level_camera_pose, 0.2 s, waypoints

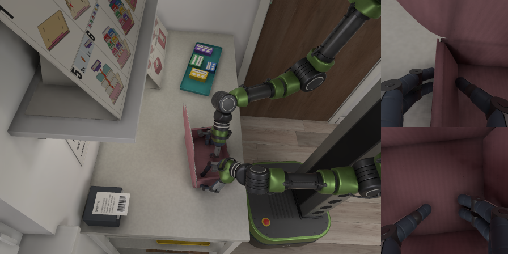R 151 1003 563, -14 99 1, -14 -3 99, 39, tips 0 -28 145, 12 28 146, -12 28 146. L 119 992 416, -64 77 -4, -11 -5 99, 28, tips 0 25 144, 12 -20 145, -12 -21 145. Base. Camera 1823, 6 83 55, 100 -7 0
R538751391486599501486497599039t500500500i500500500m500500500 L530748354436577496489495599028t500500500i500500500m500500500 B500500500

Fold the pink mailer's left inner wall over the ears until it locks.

R538754391486599500485498599044t500496502m500501503 L529749354440578481479507598014i500506499m500500501
